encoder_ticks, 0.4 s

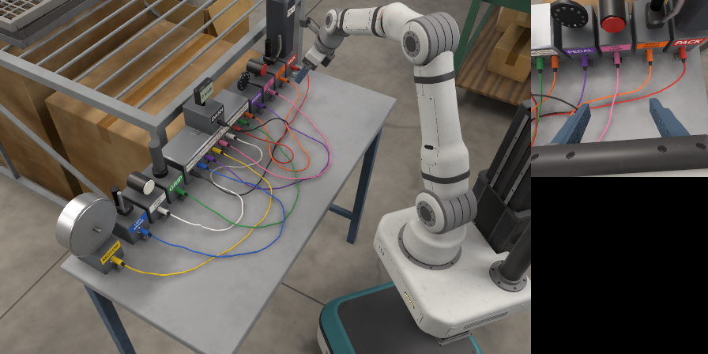R joints 83 24 95 21 41 -48, 189 -608 1001, 28 -32 -90, -75 -67 1, 80. Torso joints 431. Base. Camera 711 588 1956, -21 -63 -75, -95 31 0
2991,2326,3128,2288,2517,1499,80,431,0,0,2048

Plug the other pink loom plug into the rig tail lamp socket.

2996,2311,3135,2282,2527,1499,110,431,0,0,2048
